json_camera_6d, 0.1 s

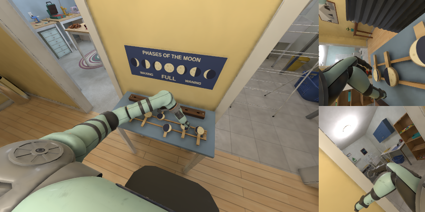R 365 -189 195, -28 -70 65, 96 -21 19, 81, tips 13 -10 103, 18 89 104, 3 90 105. L 154 95 624, 51 34 79, -45 -68 58, 45, tips 13 0 104, 13 -79 105, 5 -37 62. Base. Head 20 46. Camera 1419, -3 -64 -77
{"right": {"position": [0.365, -0.189, 0.195], "rotation": [-0.009, -0.678, -0.735, 0.959, -0.215, 0.185], "gripper": 0.081, "thumb": [0.013, -0.010, 0.103], "index": [0.018, 0.089, 0.104], "middle": [0.003, 0.090, 0.105]}, "left": {"position": [0.154, 0.095, 0.624], "rotation": [-0.735, 0.651, 0.192, -0.450, -0.679, 0.580], "gripper": 0.045, "thumb": [0.013, 0.000, 0.104], "index": [0.013, -0.079, 0.105], "middle": [0.005, -0.037, 0.062]}, "base": [0.000, 0.000, 0.000], "head": [0.346, 0.811]}

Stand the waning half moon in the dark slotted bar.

{"right": {"position": [0.365, -0.189, 0.195], "rotation": [-0.010, -0.678, -0.735, 0.959, -0.215, 0.185], "gripper": 0.081, "thumb": [0.013, -0.010, 0.103], "index": [0.018, 0.089, 0.104], "middle": [0.003, 0.090, 0.105]}, "left": {"position": [0.158, 0.107, 0.638], "rotation": [-0.737, 0.647, 0.195, -0.445, -0.682, 0.580], "gripper": 0.045, "thumb": [0.013, 0.000, 0.105], "index": [0.013, -0.079, 0.105], "middle": [0.005, -0.037, 0.062]}, "base": [0.000, 0.000, 0.000], "head": [0.346, 0.811]}
